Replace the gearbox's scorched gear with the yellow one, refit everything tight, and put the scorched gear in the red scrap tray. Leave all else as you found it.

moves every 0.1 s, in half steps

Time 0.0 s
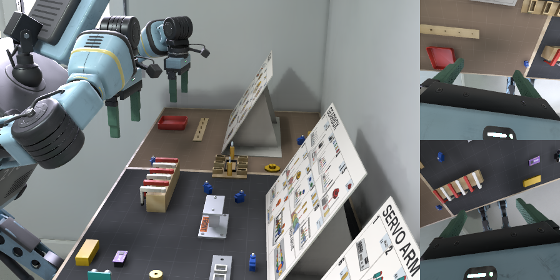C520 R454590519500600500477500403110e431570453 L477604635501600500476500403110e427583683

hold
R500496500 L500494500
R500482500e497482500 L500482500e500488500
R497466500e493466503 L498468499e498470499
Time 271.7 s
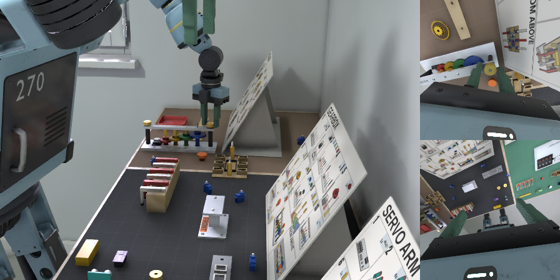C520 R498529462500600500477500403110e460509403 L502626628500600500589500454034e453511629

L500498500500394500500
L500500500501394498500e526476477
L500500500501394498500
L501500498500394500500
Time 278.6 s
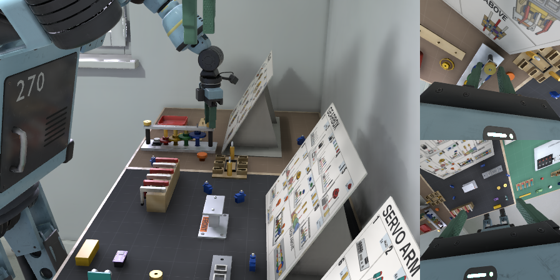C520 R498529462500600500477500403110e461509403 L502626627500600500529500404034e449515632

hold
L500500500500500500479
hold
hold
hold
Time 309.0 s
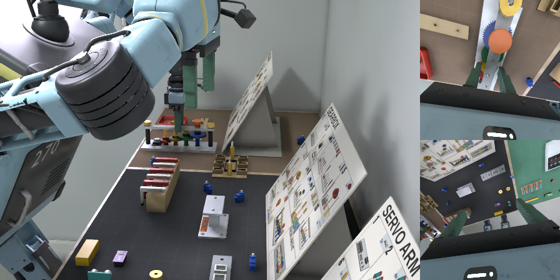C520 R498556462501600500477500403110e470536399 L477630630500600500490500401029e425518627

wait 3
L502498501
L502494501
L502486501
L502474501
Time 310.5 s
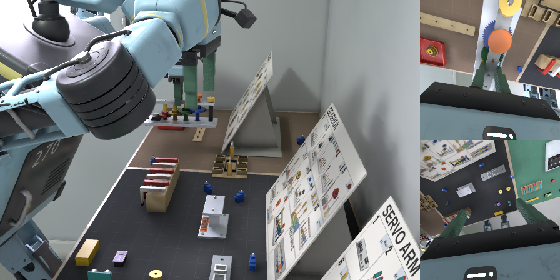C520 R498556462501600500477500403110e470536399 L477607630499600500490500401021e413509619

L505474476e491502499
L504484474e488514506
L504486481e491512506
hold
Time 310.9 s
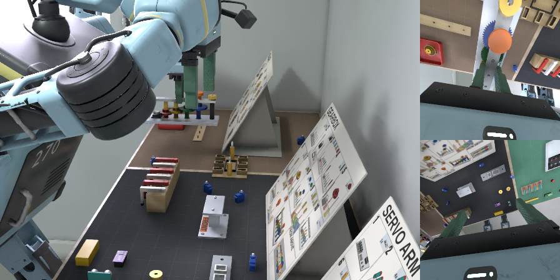C520 R498556462500600500477500403110e470536399 L478605625499600500490500401021e412511620

hold
hold
L498488496
hold
L498488499e489520509
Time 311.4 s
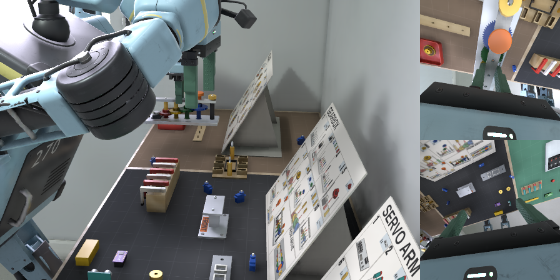C520 R498556462501600500477500403110e470536399 L478605625500600500490500401021e412511620

Le475542521
Le474548526
Le476548522
L498488496e475556524
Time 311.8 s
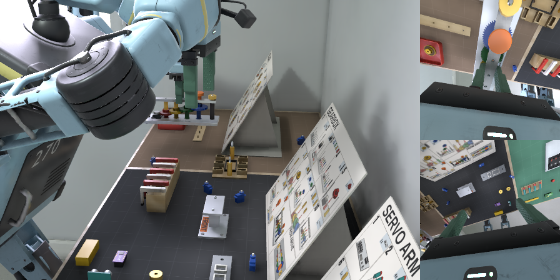C520 R498556463501600500477500403110e470536399 L478605625500600500490500401021e408518624

L498488496e471576531
Le479564522
L498490499e484552515
Le487552515
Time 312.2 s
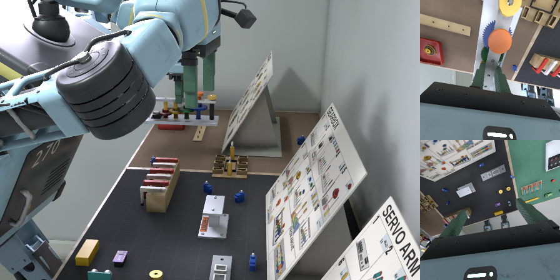C520 R498556463501600500477500403110e470536399 L478605625500600500490500401021e403532629

Le489554515
Le493554513
Le495552511
Le497544508
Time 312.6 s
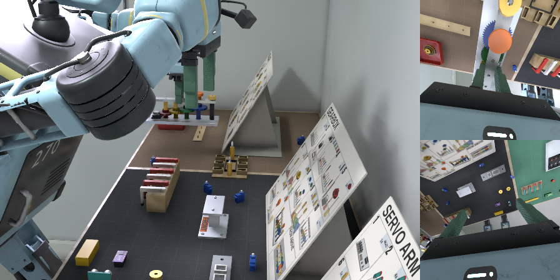C520 R498556462500600500477500403110e470536399 L478605625500600500490500401021e401544632

hold
hold
hold
L498488496
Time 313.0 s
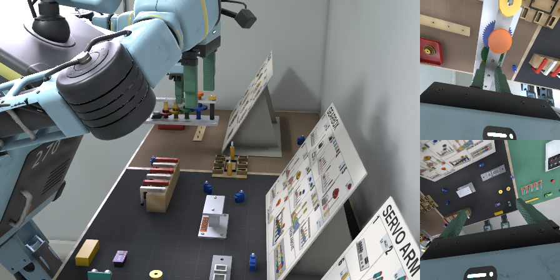C520 R498556462501600500477500403110e470536399 L478605625500600500490500401021e401547633

L501488488
L505488479
L513488462
L517488446
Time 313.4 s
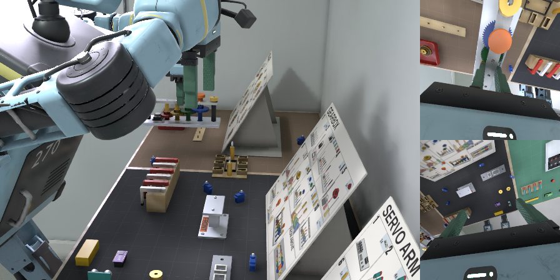C520 R498556462501600500477500403110e470536399 L480605619500600501490501400021e403547633

L523488428498502499500e541510512
L525488417e554514514
L530488413500504500500e567514516
L535488417
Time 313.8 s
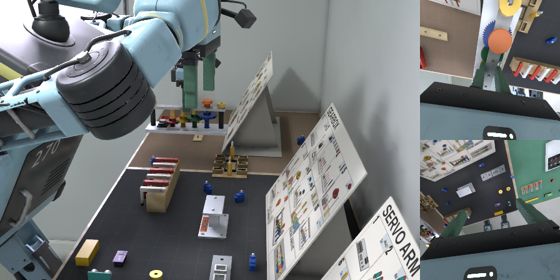C520 R498556462501600500477500403110e470536399 L486605602500600500489500401021e415549636

L546488422500510500500
L556488432498516499500
L572488448498520499500
L580488464500524500500
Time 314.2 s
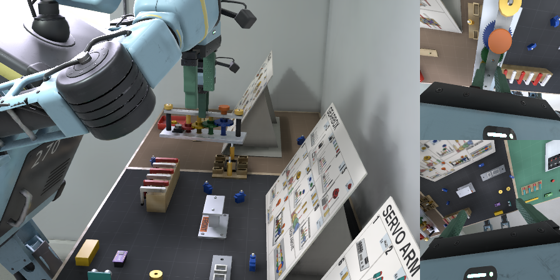C520 R498556462501600500477500403110e470536399 L500605588499600500477499403021e437554637

L585490470501526498500
L587488472500528497500
L586488473498528499500
L585486475498528499500
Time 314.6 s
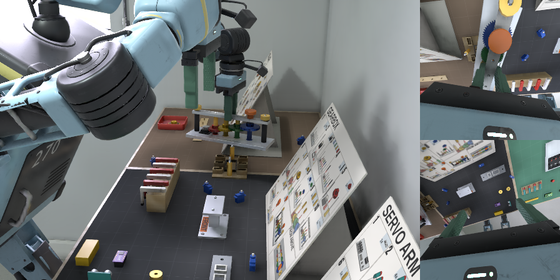C520 R498556462501600500477500403110e470536399 L519605582499600499456499410021e458561632

L585488475500528497500e579522463
L586486476500528497500e574516459
L588486474501528498500e573514454
L588486474500528497500e572512448
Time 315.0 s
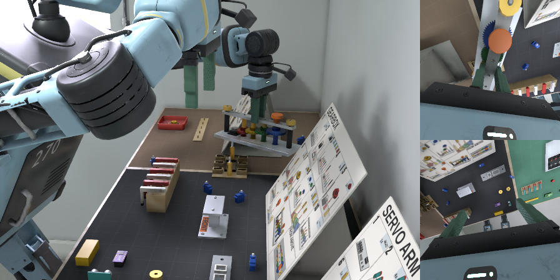C520 R498556462501600500477500403110e470536399 L538606577499600500437499422021e475566623

L584486476500528497500e565508448
L578484480500530497500e555498451
L567484486501530498500
L554482494500530497500
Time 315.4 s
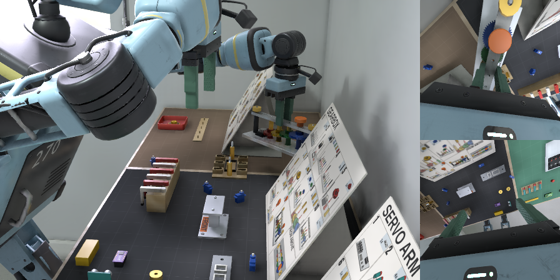C520 R498556462500600500477500403110e470536399 L554606573499600500421499439021e488567611

L540484502500530497500
L534482507500530497500
L529484508500530500500
L527484507500530500500
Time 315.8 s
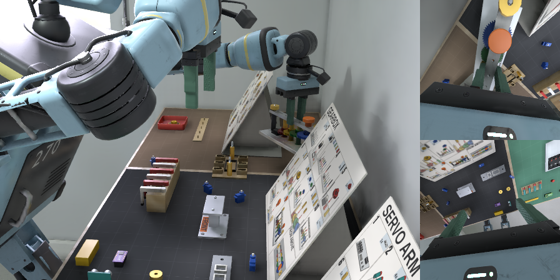C520 R498556462500600500477500403110e470536399 L562606574499600499409499459021e493567606

L527484507501530498500
L527484507500530497500
L526486509498530499500
L524486508500530500500
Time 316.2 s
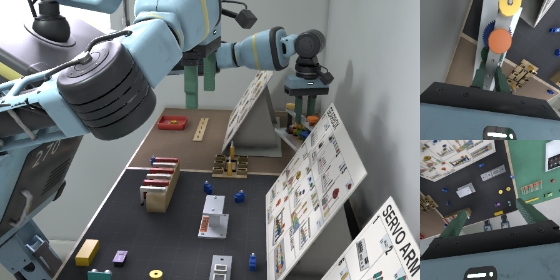C520 R498556462500600500477500403110e470536399 L568606576499600499402499483021e496566601

L526484509501530498500
L527484507501530498500
L528486513498526499500
L527488517498522499500
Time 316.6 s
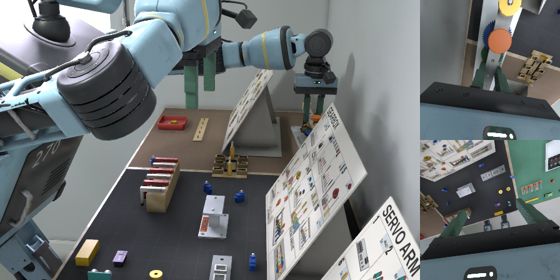C520 R498556462500600500477500403110e470536399 L575605579499600499400500505021e500564596

L523498519501514498500
L518510516501508498500
L510528507500504500500
L502542501
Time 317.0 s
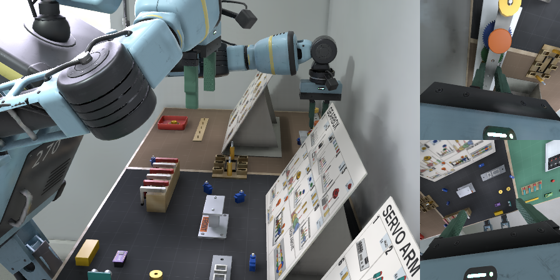C520 R498556462500600500477500403110e470536399 L579611582500600499401500511021e502565591

L498550499
L497548500e497522500
L496540499e496518502
L496530499e497514500
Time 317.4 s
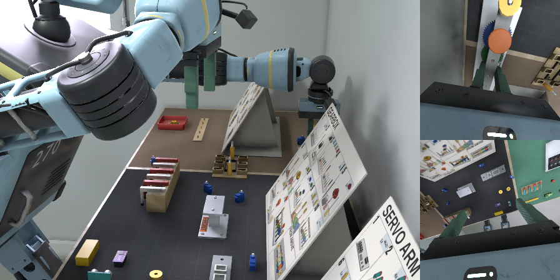C520 R498556462500600500477500403110e470536399 L578625582500600499401500511021e502571591

L498518499e500508497
L498508499e500504497
L498502499e498502499
L497498498
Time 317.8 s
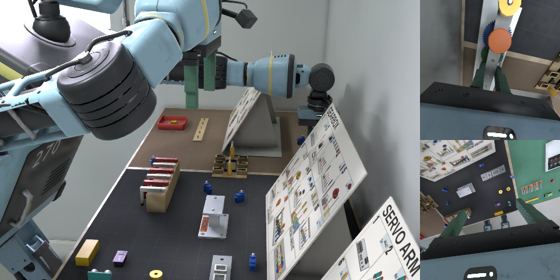C520 R498556462500600500477500403110e470536399 L578630582500600499401500511021e501573590

L498494499
hold
hold
hold
L498502499500500500515
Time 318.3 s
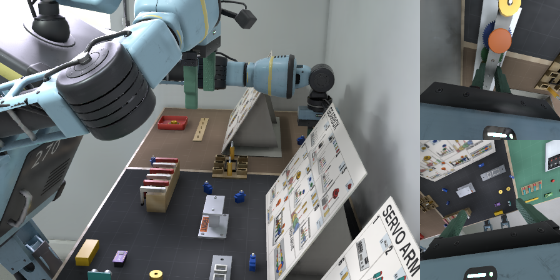C520 R498556462500600500477500403110e470536399 L578630582500600500401500511021e501573590

L498502499500500500513
hold
hold
L499500502
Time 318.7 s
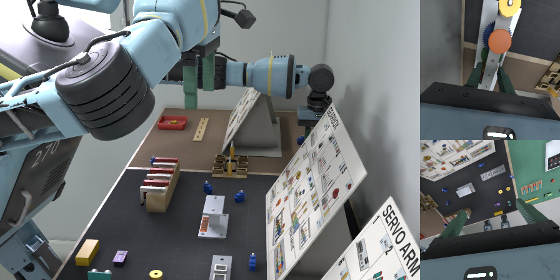C520 R498556462501600500477500403110e470536399 L578630582500600500401500511034e502573590

L499488502
L500470500
L498446499
L496426499500498500536e498462513
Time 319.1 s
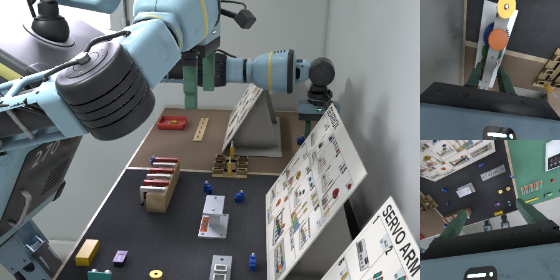C520 R498556462501600500477500403110e470536399 L578624582500600500401500511034e502571591

L486420499500492500500
L471430499500484500500
L455450497500476500500
L442464498502470501500
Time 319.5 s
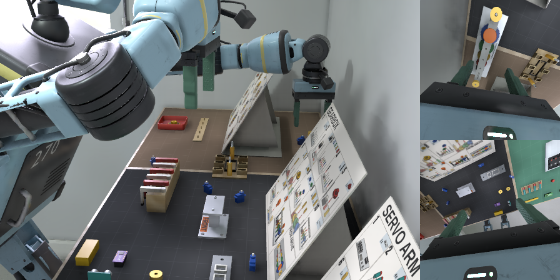C520 R498556462501600500477500403110e470536399 L572609581501600500400501499070e498565599

L435470498500466503500
L434470496499464502500
L434468496499462502500
L434468496499462502500
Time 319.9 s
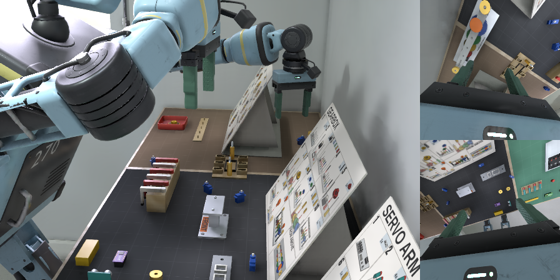C520 R498556462501600500477500403110e470536399 L558602581500600500404501473070e489565611

L435470495499462502500
L432470495499464502500
L432468495499464502500
L434470496500464503500e463486530
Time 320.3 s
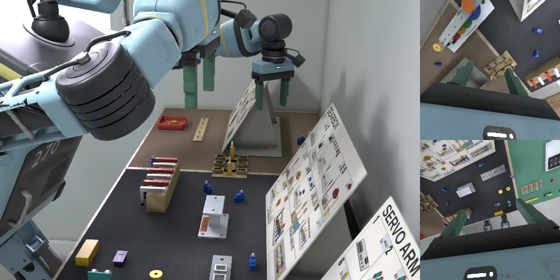C520 R498556462501600500477500403110e470536399 L543595580501600500415500447070e480564619

L439472496500464503500e466484527
L446474496499468502500
L460482498499478502500
L476488500500488500500
